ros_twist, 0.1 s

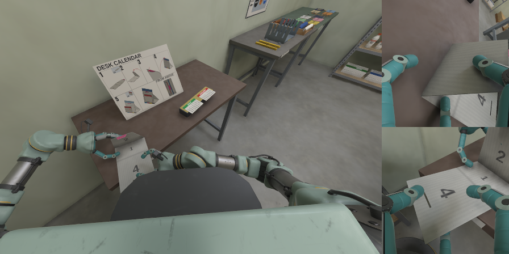R 303 174 41, 8 91 -40, 84 -28 -46, 73, tips 0 -45 146, 38 22 146, -38 22 146. L 435 325 44, 30 -77 -57, -2 -60 80, 92, tips 0 54 147, 47 -27 147, -46 -27 146. Base. Camera 96 -4 584, 60 -4 -80, -7 -100 0

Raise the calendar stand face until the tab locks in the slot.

right_twist: {linear: {x: 0.036, y: 0.021, z: 0.117}, angular: {x: 0.00, y: 0.00, z: 0.00}}
right_gripper: {position: 0.073}
right_thumb: {thumb_x: 0.000, thumb_y: 0.000, thumb_z: 0.000}
right_index: {index_x: 0.000, index_y: 0.000, index_z: 0.000}
right_middle: {middle_x: 0.000, middle_y: 0.000, middle_z: 0.000}
left_twist: {linear: {x: 0.000, y: 0.000, z: 0.000}, angular: {x: 0.00, y: 0.00, z: 0.00}}
left_gripper: {position: 0.103}
left_thumb: {thumb_x: 0.000, thumb_y: 0.000, thumb_z: 0.000}
left_index: {index_x: 0.000, index_y: 0.000, index_z: 0.000}
left_middle: {middle_x: 0.000, middle_y: 0.000, middle_z: 0.000}
cmd_vel: {linear: {x: 0.000, y: 0.000}, angular: {z: 0.00}}
